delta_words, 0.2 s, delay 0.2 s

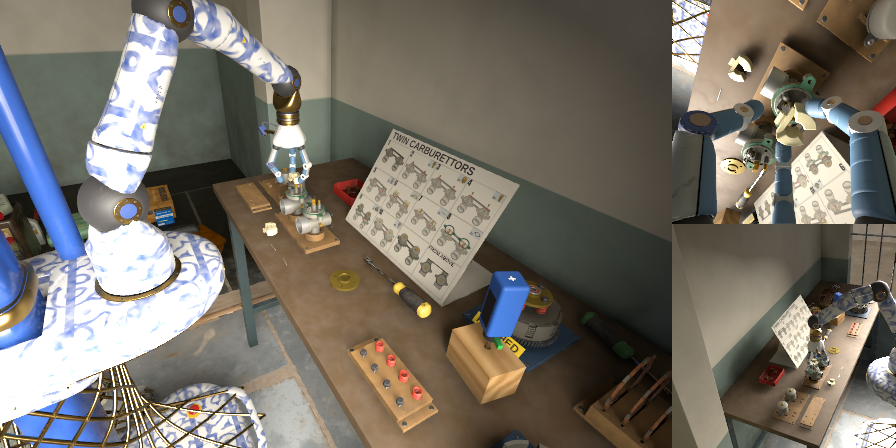R -120 417 942, 0 100 -1, 88 0 48, 48, tips 0 -31 146, 29 16 147, -28 16 146. Base. Camera 1410, 1 52 85, 100 -2 0

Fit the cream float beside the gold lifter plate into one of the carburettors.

R right 1 down 3 away 1 tipaway 0 close 14t500500500i491499498m508500499 B500500500
